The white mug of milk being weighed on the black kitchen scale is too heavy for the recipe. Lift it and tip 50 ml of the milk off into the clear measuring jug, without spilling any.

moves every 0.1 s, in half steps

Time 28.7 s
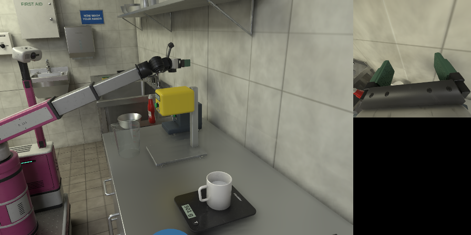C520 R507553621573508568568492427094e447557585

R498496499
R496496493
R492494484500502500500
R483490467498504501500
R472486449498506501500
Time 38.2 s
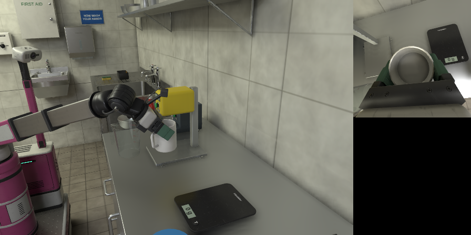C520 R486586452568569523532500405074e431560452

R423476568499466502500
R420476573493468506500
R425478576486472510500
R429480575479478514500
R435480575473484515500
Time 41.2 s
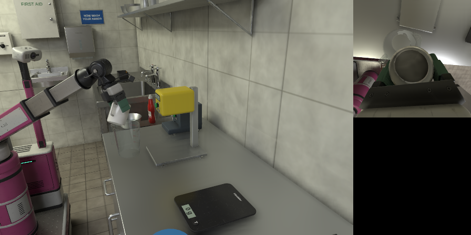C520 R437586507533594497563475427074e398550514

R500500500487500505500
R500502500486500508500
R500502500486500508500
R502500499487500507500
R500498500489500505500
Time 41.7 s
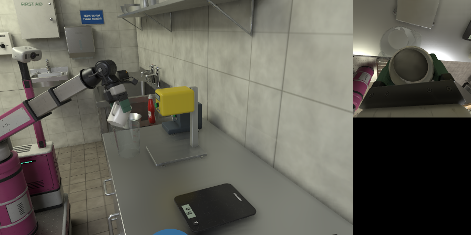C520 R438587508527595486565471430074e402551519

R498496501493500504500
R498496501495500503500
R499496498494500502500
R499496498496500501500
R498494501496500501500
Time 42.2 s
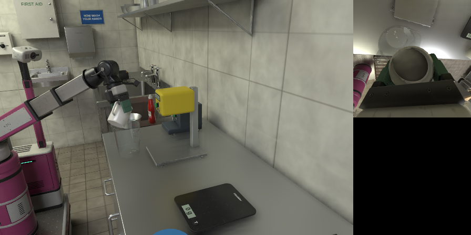C520 R438588508525595482566469431074e403552521

R498494501497500503500
R498494501497500503500
R498496499496500501500
R498496499496500501500
R498494499496500501500
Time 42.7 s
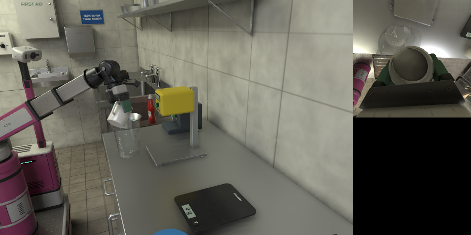C520 R438588508523595479566469432074e404552523

R500494500497500503500
R500494500497500503500
R498496499496500501500
R498496499
R498496499498500501500
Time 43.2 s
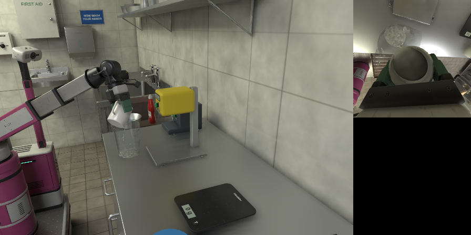C520 R438588509522595476567468433074e404552524

R499494498497500503500
R498494499
hold
R498496499498500501500
R498496501496500501500
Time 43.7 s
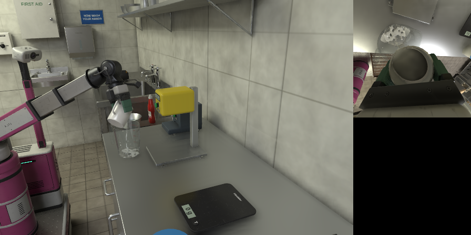C520 R438588509521595475567468433074e405552525

hold
hold
R499494498498500501500
R499494498496500501500
hold
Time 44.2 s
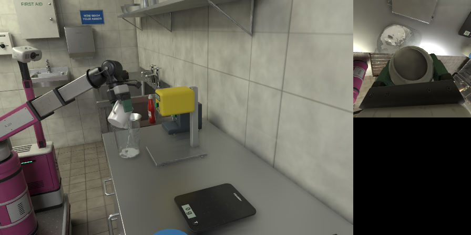C520 R438588509520594473567467434074e405553526

R498496499499500502500
R498496501499500502500
hold
R498496499496500501500
R498496499
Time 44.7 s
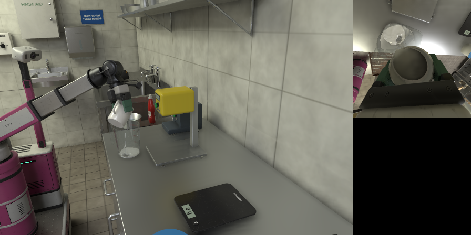C520 R438589509519594472568466435074e406553526

hold
R498494501498500501500
hold
R499496498496500501500
R499496498
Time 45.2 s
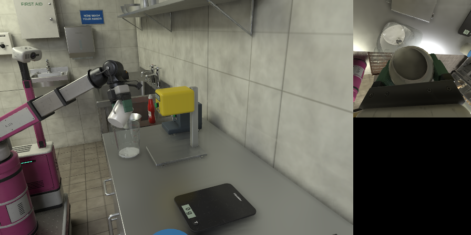C520 R438589509519594470568466435074e406553527

hold
R498494499499500502500
hold
R498496501498500501500
R498496501498500501500
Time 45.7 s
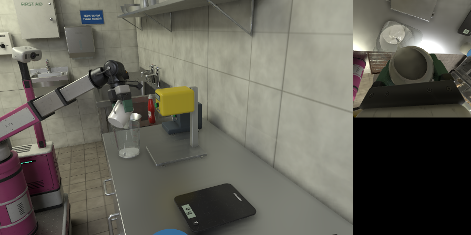C520 R438589509518593469568466436074e407553528

R498496499496500501500
hold
hold
R499494498498500501500
R499494498500500500500
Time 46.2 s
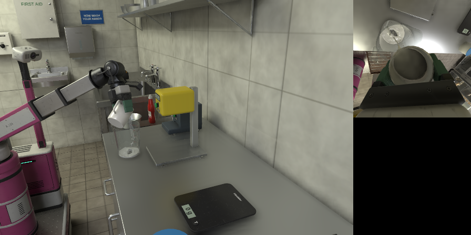C520 R438589509517593467569465436074e407554529

R498494499504500499500
R497492497509500496500
R497490495513500493500
R497490495516500490500
R495490495518500489500
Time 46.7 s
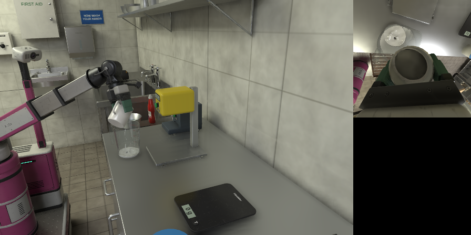C520 R438588509522595476567467433074e405553525

R494490493520500491500
R494488493518500491500
R496486493518500489500
R496484493516500490500
R497486495514500492500
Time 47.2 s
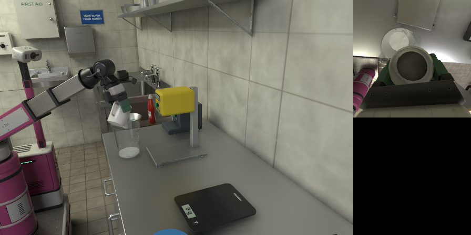C520 R438586507531595492564473428074e400551516

R497488497511500495500
R497492497507500496500
R497494497
hold
hold
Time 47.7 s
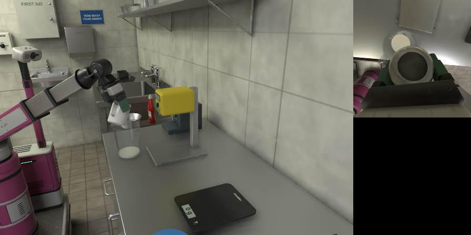C520 R437586507534594498563475427074e399550514

hold
R499488496
R502482493
R514476484502500499500
R526476473504500499500
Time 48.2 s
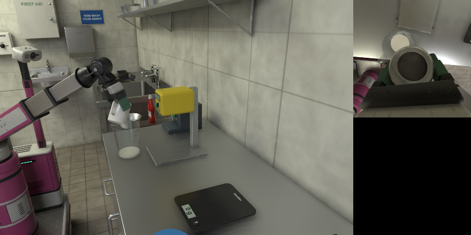C520 R439583506534594498563476426074e400548512

R540476456509500496500
R549480442514500492500
R556484429522500488500
R559488425525500485500
R558492423529500484500
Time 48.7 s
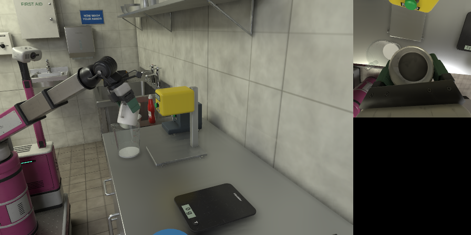C520 R452580491541590513562483423074e410546493

R556496423529502484500
R556502423529504484500
R554504424528506482500
R557508425528510482500
R561508424525516485500
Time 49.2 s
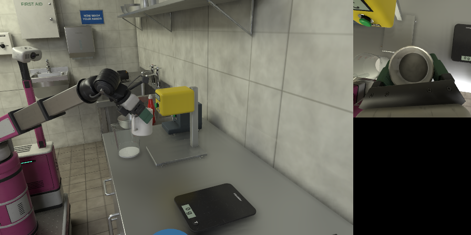C520 R467582472555577533557495418074e419553466

R566512423519524487500
R571514423512528491500
R571514425507532494500
R571512432501534498500
R568512437500536500500
